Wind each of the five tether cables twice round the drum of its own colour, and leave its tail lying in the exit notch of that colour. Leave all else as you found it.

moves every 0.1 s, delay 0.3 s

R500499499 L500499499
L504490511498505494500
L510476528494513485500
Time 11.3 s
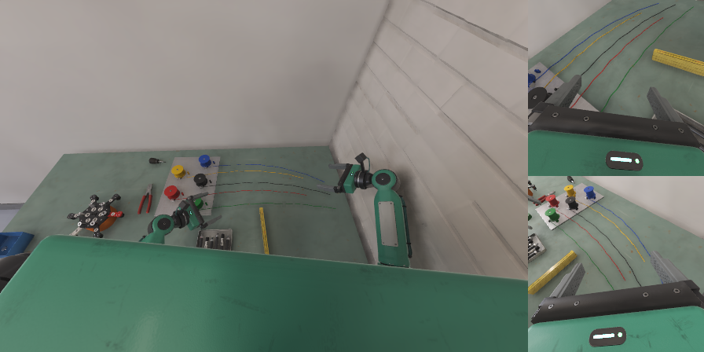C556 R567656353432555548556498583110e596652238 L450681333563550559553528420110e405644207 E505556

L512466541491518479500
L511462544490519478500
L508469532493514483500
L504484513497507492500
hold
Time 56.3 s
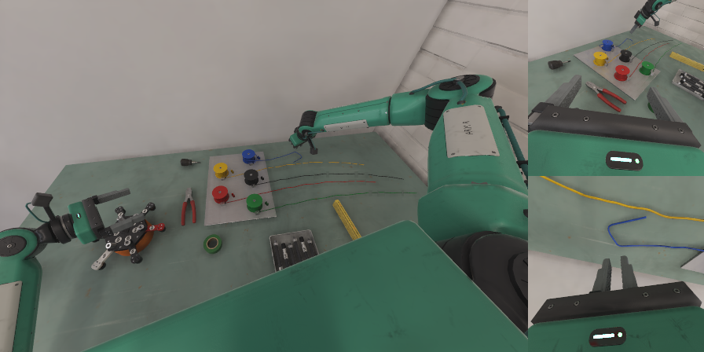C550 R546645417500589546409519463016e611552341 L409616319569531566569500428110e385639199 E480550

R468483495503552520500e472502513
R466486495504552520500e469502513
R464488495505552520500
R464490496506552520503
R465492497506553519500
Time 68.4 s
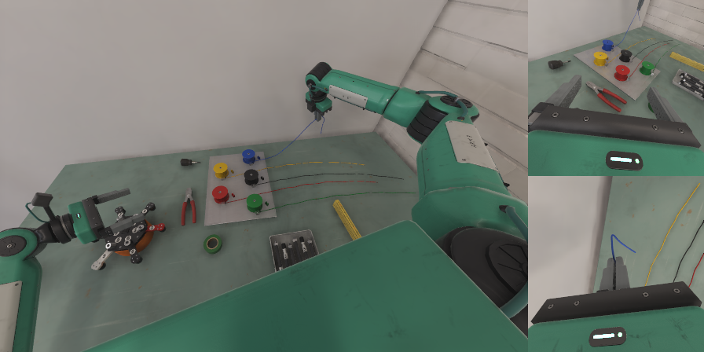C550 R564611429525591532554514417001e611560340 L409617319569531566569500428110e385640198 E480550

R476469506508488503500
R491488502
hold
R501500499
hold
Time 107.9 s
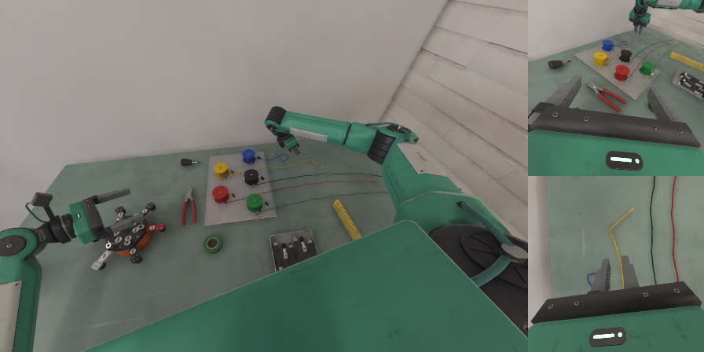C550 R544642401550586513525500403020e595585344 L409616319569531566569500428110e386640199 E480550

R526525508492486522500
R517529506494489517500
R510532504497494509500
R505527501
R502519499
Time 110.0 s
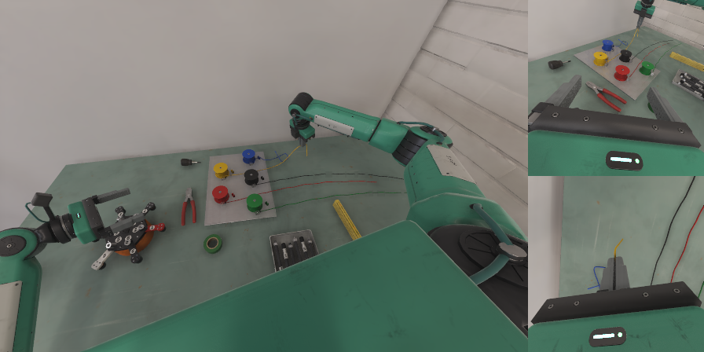C550 R546631407522595521553507415001e608580340 L409616319569531566569500428110e385640199 E480550

R474437499514490506500
R474437498513490509500
R472438498512489511500
R468441503510486511500
R465448508508485509500
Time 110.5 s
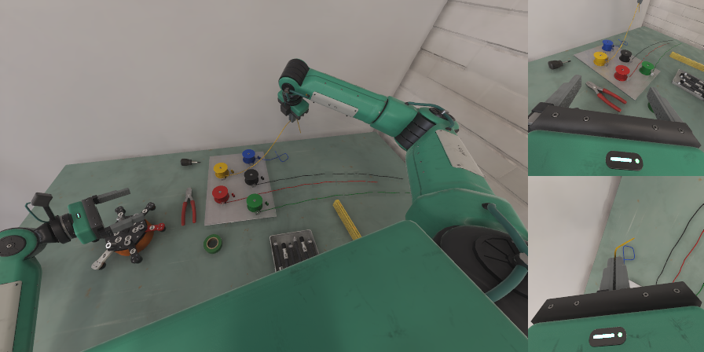C550 R532601408512589545564528428001e607571342 L409616319569531566569500428110e385640199 E480550

R476469506505491505500
R491489502502497502500e496496502
Re500498500
hold
hold
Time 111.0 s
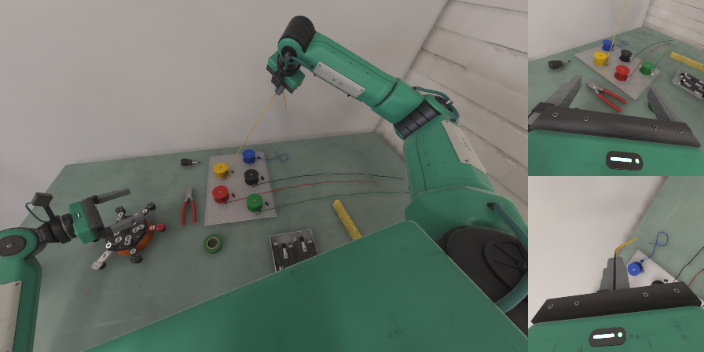C550 R518577410489581557571546447001e604565344 L409617319569531566569499428110e386640199 E480550

hold
hold
hold
hold
R477492514505482493500
R453486529510464485500
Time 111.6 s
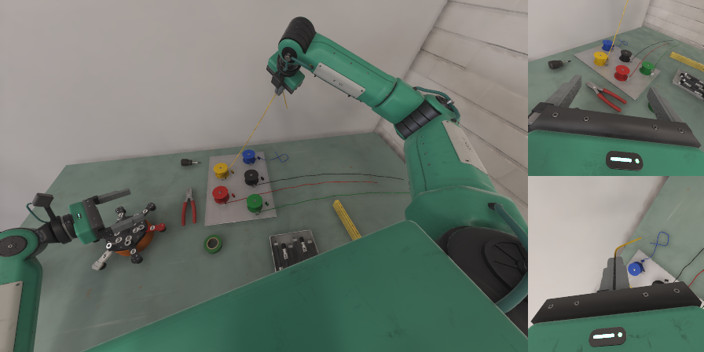C550 R518577410489581557571547448001e604565344 L409617319569531566569500428110e386640199 E480550

R441485534512460481500
R440488532512462480500
R437490525513462479500
R435493518515461477500
R433497511516460477500
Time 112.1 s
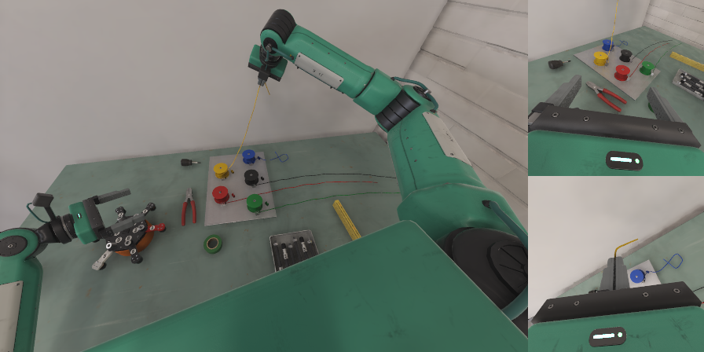C550 R499573422478578559594532492001e592561349 L409617319569531566569499428110e386640199 E480550

R432500504516461477500
R432504496517461477500
R434508488517461477500
R438515479517462477500
R444521471517462478500
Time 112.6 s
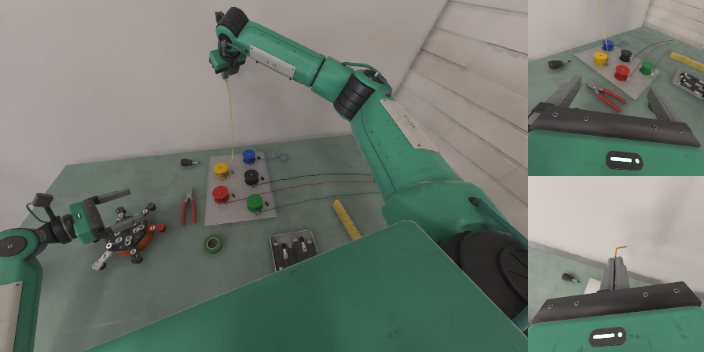C550 R464572430468574559578485561001e564554354 L409617318569531566569500428110e386640198 E480550

R453529464517462478500
R462535459517462478500
R469540455516464478500
R476543454516465479500
R481545453516465480500
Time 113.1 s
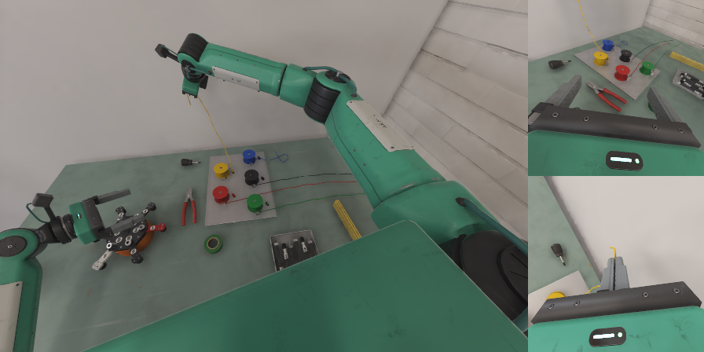C550 R434583417458572555507442581001e544554352 L409617318569531566569499428110e386640198 E480550

R487544451516466480500
R493540447516465480500e497502500
R498535443516464480500e498498500
R505528440516464480500e501493500
R511522437516464481500e501487500
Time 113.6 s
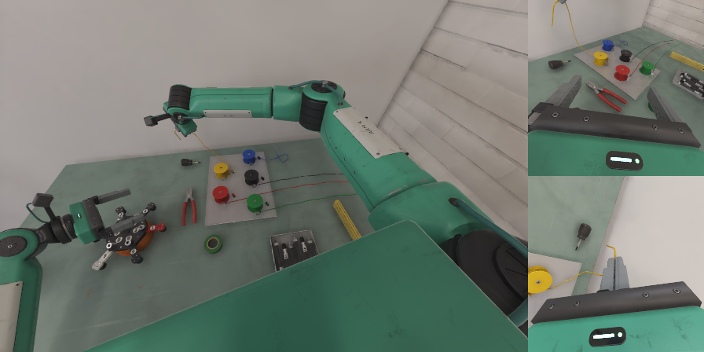C550 R422607391453574548438433542001e540559352 L409617318569531566569499428110e386640198 E480550

R522517438516465481500
R532515442516465481500
R543513449515466481500
R551512458514468481500
R559509469515469481500
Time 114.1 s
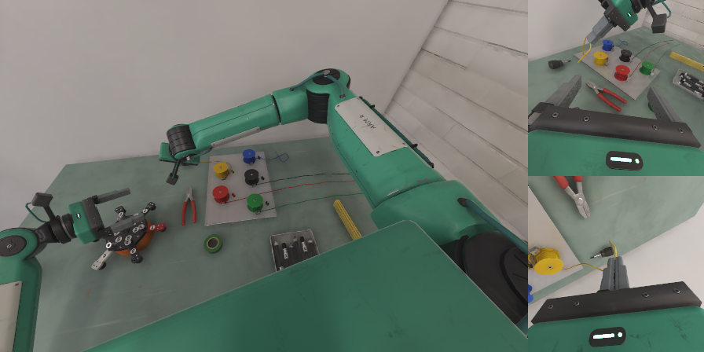C550 R427620359451578540413460471001e542553352 L409617319569531566569499428110e386640199 E480550

R565507479515469481500e530466497
R568504493513471480500
R569500505511473478500
R568497518510476479500e543468490
R564496528509478481500e551483491
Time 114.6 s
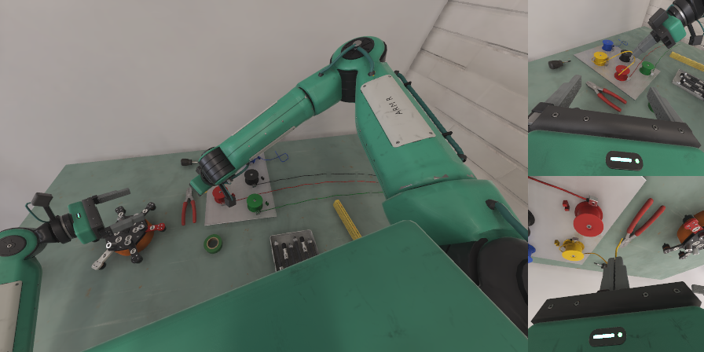C550 R456626341458584535441503419001e554539352 L409617319569531566569499428110e386640199 E480550

R559497537509481484500e557502493
R554497545510486488500e553504491
R544496554510496493500
R533493559508504498500
R522493563505511502500
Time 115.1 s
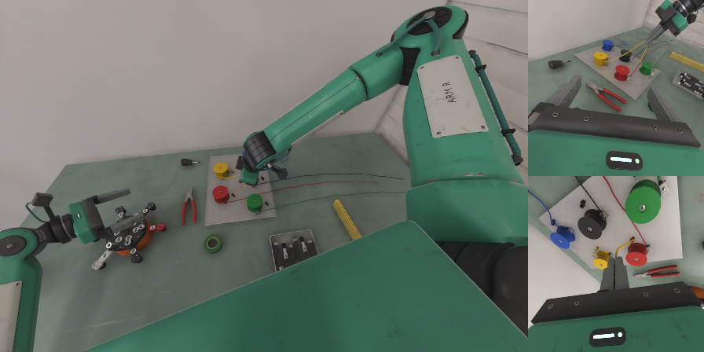C550 R489626354472589536484533407000e580528348 L409617319569531566569500428110e386640199 E480550

R517498563502515504500
R520518550498515503500e508529505
R525539533496513501500
R526554518496509500500
R521557509496506499500
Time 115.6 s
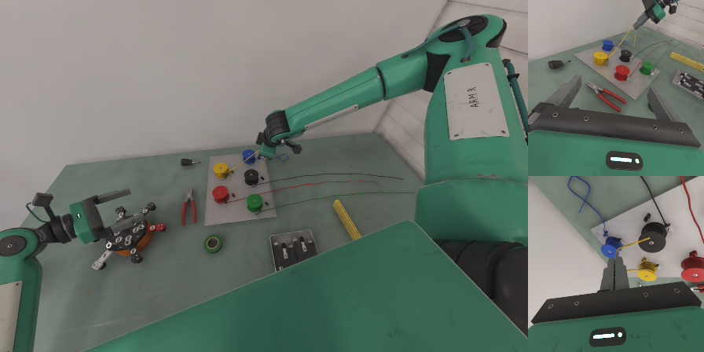C550 R504625386479586547473541413000e595530344 L409617319569531566569500428110e386640199 E480550

R515552504
R508541504
R504523502500501500500
hold
R500499498500500500500
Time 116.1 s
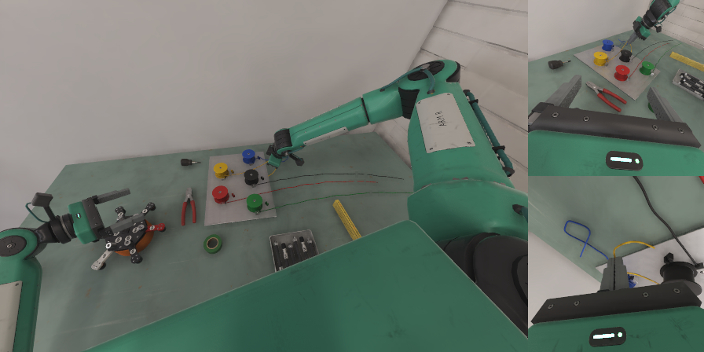C550 R515653394485589543463535414000e596548347 L409617319569531566569500428110e386640199 E480550

hold
hold
R500499500500500500516
hold
hold
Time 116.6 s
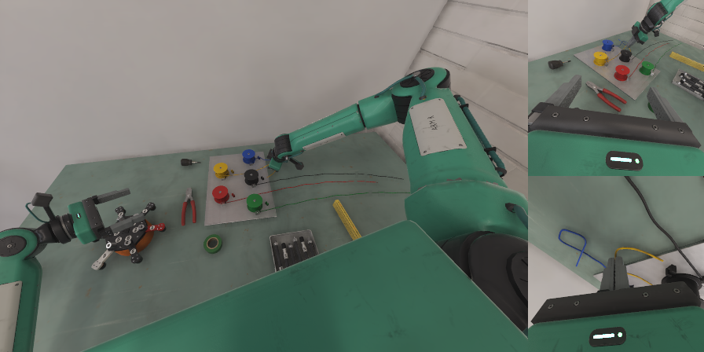C550 R516657394486589543462535414000e595552348 L409617319569531566569500428110e386640199 E480550

hold
R500496498500502501500
R495480497499511504500e505498498
R490464496497523508500e508499497
R485464494496537513500
R482472493496547517503
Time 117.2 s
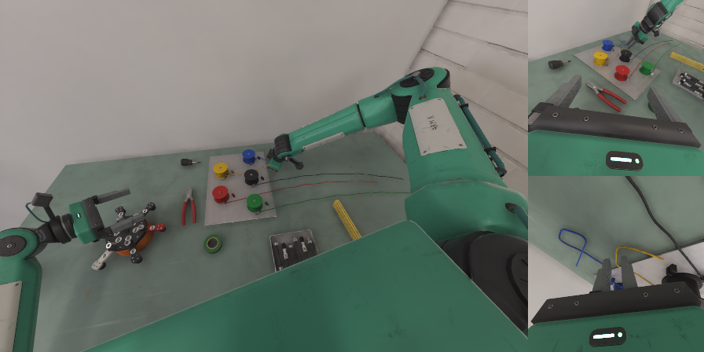C550 R515655394486589543459535416016e596551348 L409617319569531566569500428110e386640199 E480550

R478479493497552519500
R475482494497552519500
R472484494498552519500
R471486494499552519500e466507509
R469487495501552520500e464509508 Le500498501
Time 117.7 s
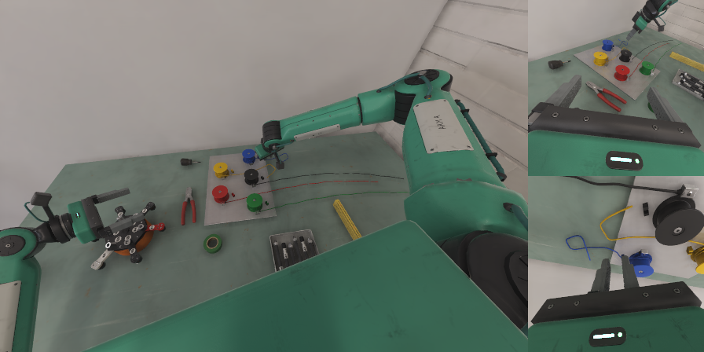C550 R507640392494589545409513461019e593553349 L409616319569531566569500428110e385640199 E480550

R467488496502552520503e463511508
R468491496502553519500
R468492497503552519500
R468494497505552519500
R469495497506552519500
